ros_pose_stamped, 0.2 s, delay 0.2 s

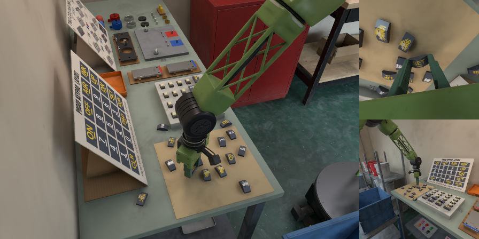R 956 163 876, 0 0 -100, 59 81 0, 40. Base. Camera 1039 676 1613, -6 -71 -70, -100 9 0
pose: {position: {x: 0.9562, y: 0.1633, z: 0.8763}, orientation: {x: 0.311, y: 0.950, z: -0.001, w: 0.003}}
gripper: {position: 0.0397}
base: {forward: 0.0000, left: 0.0000, turn_left: 0.000}

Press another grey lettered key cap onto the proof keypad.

pose: {position: {x: 0.9484, y: 0.0595, z: 0.9189}, orientation: {x: 0.550, y: 0.835, z: -0.001, w: 0.001}}
gripper: {position: 0.0296}
